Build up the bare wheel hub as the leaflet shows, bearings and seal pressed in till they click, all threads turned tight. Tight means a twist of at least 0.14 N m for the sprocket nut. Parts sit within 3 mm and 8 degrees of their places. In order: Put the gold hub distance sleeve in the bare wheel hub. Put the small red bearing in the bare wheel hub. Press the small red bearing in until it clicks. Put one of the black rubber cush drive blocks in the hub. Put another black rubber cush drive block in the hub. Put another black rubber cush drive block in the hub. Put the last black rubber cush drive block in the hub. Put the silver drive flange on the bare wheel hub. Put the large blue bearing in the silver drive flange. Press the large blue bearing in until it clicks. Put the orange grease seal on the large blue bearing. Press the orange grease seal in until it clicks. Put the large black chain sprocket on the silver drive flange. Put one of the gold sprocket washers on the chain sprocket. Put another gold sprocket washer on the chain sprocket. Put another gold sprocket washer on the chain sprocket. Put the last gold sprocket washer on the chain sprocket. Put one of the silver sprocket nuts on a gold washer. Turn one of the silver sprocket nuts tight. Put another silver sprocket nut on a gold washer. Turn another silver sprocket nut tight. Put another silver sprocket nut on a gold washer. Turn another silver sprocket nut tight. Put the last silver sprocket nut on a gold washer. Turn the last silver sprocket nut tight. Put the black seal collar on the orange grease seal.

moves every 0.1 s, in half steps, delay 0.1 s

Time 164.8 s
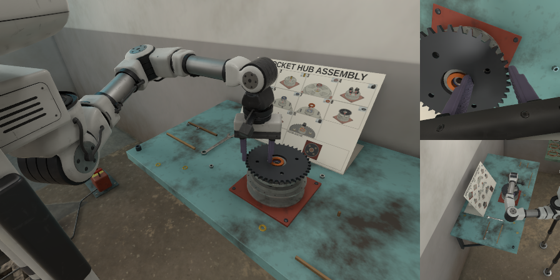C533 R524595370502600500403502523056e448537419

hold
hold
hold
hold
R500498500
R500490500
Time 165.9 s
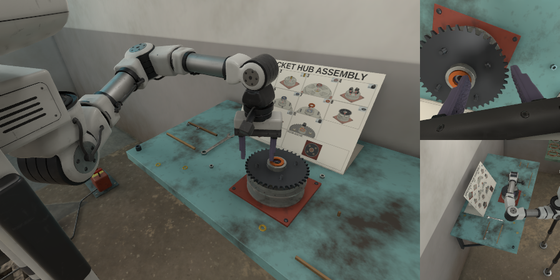C533 R524593370502600501403502523063e448536419

R499468477499496502500
R497476446500492500500
R496498418500490500500
R497520405500488500500
R497534405499488502500
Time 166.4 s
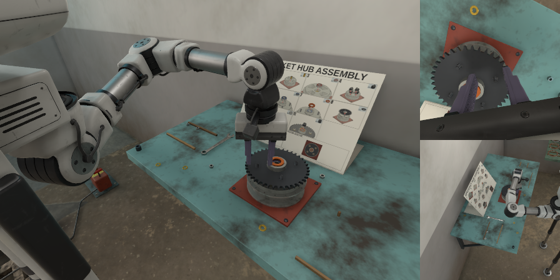C533 R523591355501600501401501516031e456533415

R496548410499488502500
R494558418497488501500
R496572432498488499500
R498580449498488499500
R498572470500492500500
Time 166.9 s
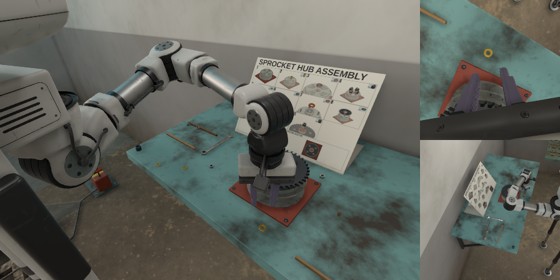C533 R523607336500600500400500505031e470537409

R498554487500496500500
R499530497
hold
hold
hold
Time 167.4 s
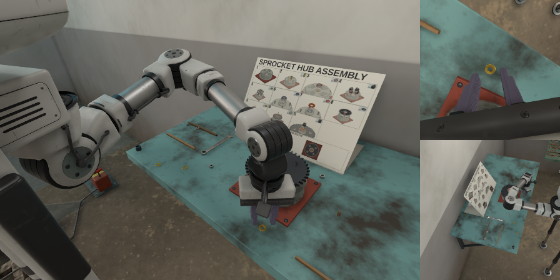C533 R522614334500600500400500503031e473540408

R500516500
R498530499
R498534499
R500524500
R500514500
hold
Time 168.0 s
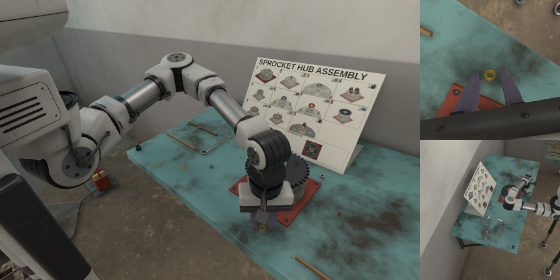C533 R522620334500600500400500503031e473543408

hold
R500502500500500500469
hold
hold
hold
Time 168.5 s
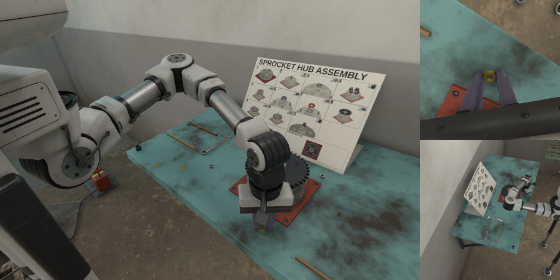C533 R522620334501600500400501503018e473543408

hold
hold
R500490500
R500470500
R504440505
R508412511
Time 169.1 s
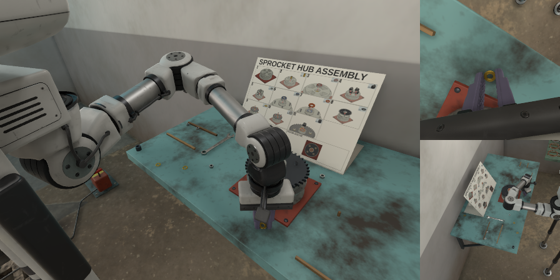C533 R522614334501600500400501503017e472540408

R519400524
R530404541
R543422559
R554446577
R553476574
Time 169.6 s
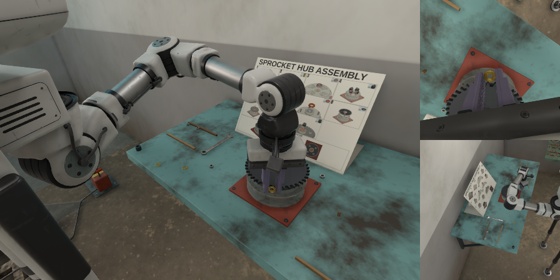C533 R531593346501600500400501503017e466532410

R542502557
R524514531
R509510514
R503504504500498500500
hold
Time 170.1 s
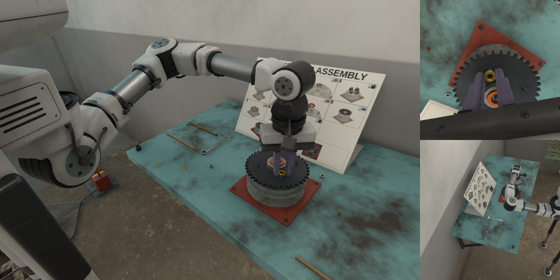C533 R537594354500600500400500503017e466534411

R501500498500500500500
hold
R500500500
R500502500
R500508500
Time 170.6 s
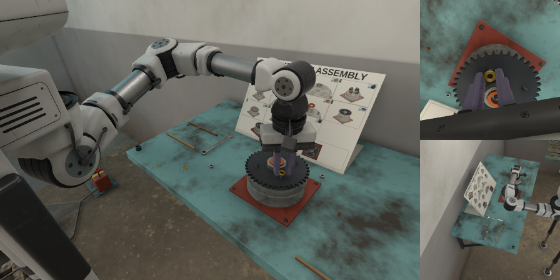C533 R537594354500600500400500503017e466534411

R501510498
R501510498
R500508500
R500508500
R500510500
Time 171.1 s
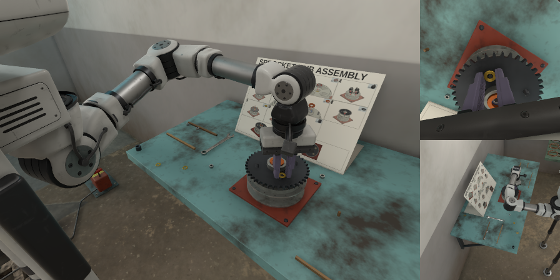C533 R537596354501600500400501503017e466535411

R501516498
R501516498
R502510501
hold
hold
R502502501500500500510
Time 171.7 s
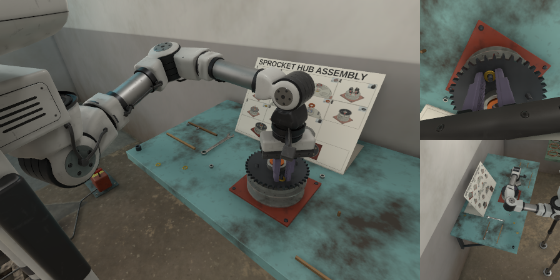C533 R537599354500600500400500503017e467536411

R500502500500500500506
hold
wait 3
R500496500
R500486500
R502476501
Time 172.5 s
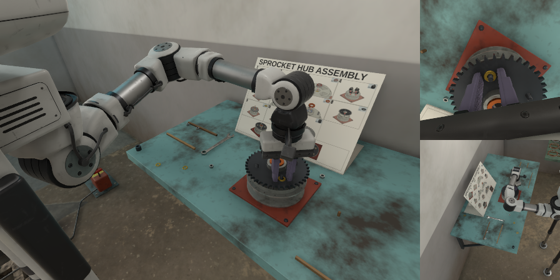C533 R537598354500600500400500503023e466535411

R500474500
R500480500
hold
hold
hold
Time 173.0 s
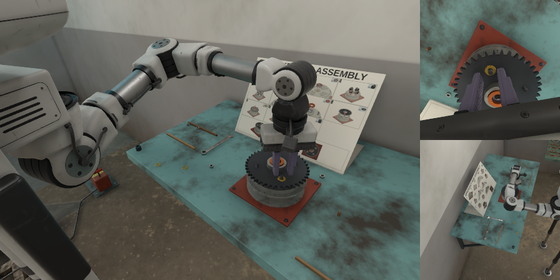C533 R537594354500600500400500503023e466534410

R490480506500500500507
R476462515
R446462532
R422480549
R405502558
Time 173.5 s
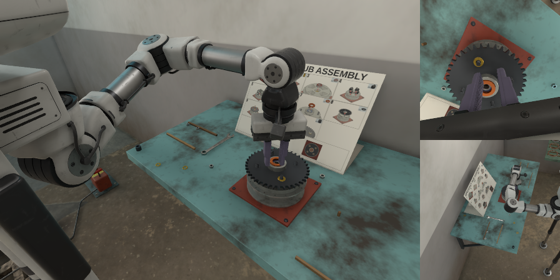C533 R528588360501600500400501503030e455531415

R403514559
R403522557
R405526558e387528525
R405528558
R405528558
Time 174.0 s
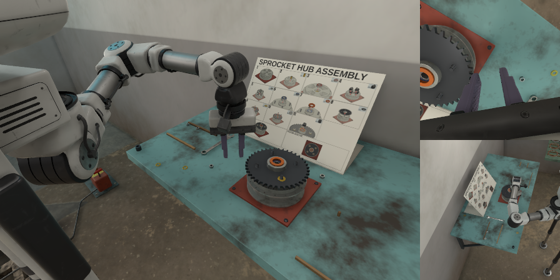C533 R501594376501600500400501503030e426536423

R406528556
R406528556
R407532555
R407538555
R415550552
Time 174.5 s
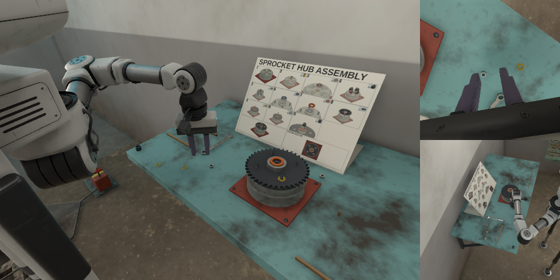C533 R480601389501600500400501503030e394543419

R425560546
R450560530
R472552514
R490532506
R496514503
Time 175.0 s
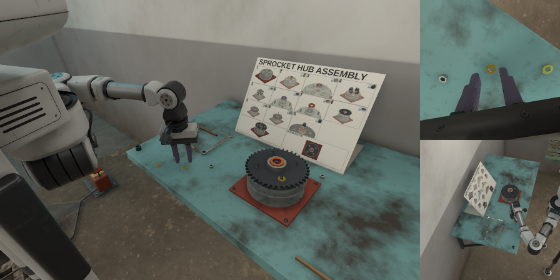C533 R468614396500600500400500503030e379551414

hold
hold
hold
R502516501
R501530503
R501534503
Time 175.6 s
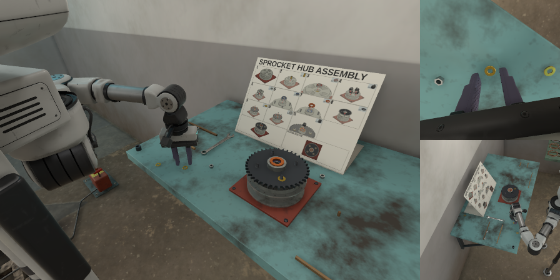C533 R468617397500600500400500503030e379552414

R499524502
R500514500
hold
hold
R501504498500500500470
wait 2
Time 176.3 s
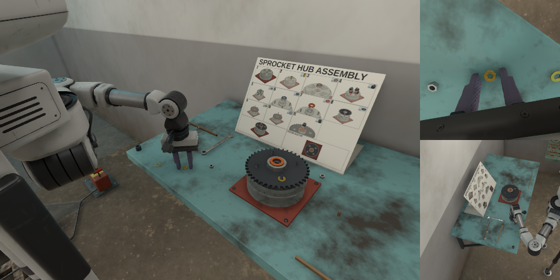C533 R468620397500600501400500503030e379554414

hold
hold
hold
R502500501
R503484499
R508462498
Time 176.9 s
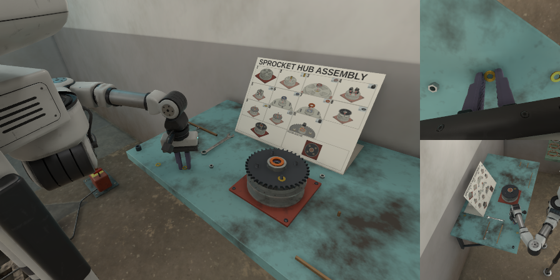C533 R468620397500600500400500503017e380553414

R528442486
R554434472e564472530
R573436462
R583444456
R588452454
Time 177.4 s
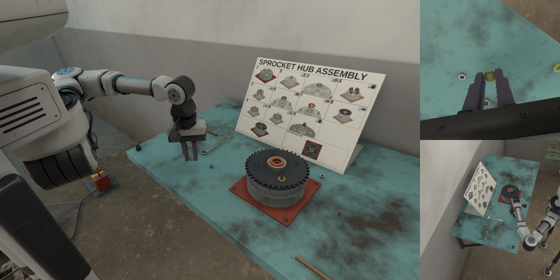C533 R480605391500600501400500503017e397545421

R591456453
R591460453
R591460453
R592462452
R592466452
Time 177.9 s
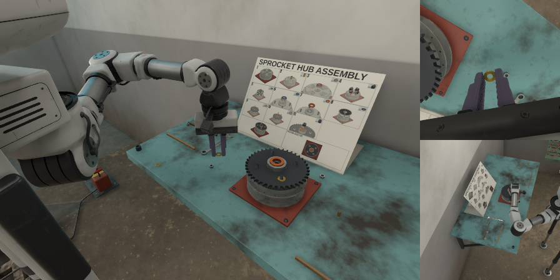C533 R502594379500600500400500503017e427537423

R593474450
R589488453
R566510465
R538528480
R515524492
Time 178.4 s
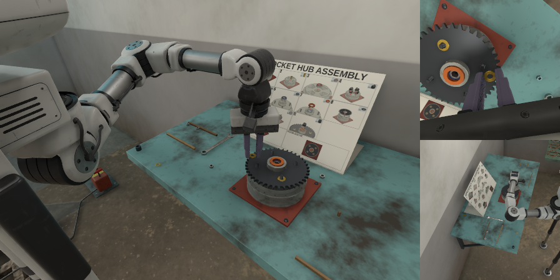C533 R523592367500600500400500503017e449535419

hold
R500502500
hold
hold
R499504502
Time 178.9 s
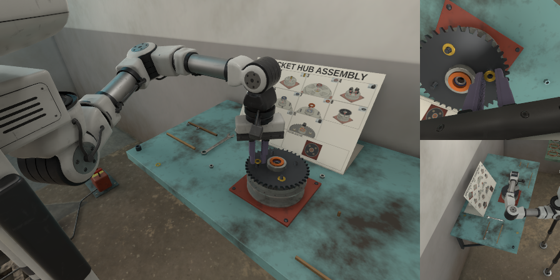C533 R524594367501600500400501503017e449536419

R499508502
R498510499
R498510499
R500510500
R500510500
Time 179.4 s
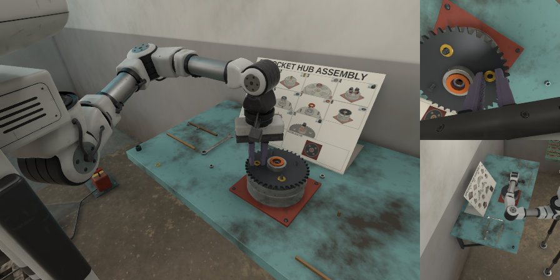C533 R524596367501600500400501503017e449537419

R501514498
R499516497
R499512497
hold
hold
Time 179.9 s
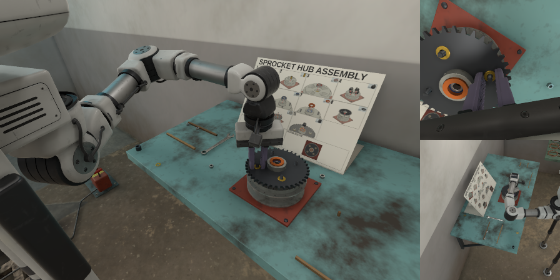C533 R524599367501600500400501503017e450538419

R499502497500500500510
R499502497500500500507
hold
hold
R500496500
R500486500
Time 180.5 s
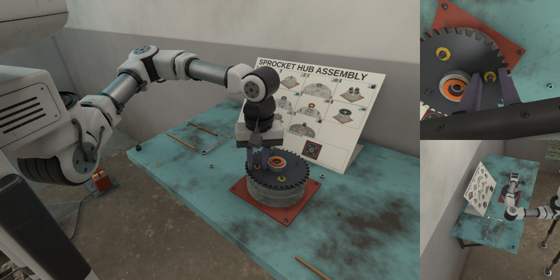C533 R524599367501600500400501503024e450538419

R500478500
R500474500
R502480501
R502490501
hold
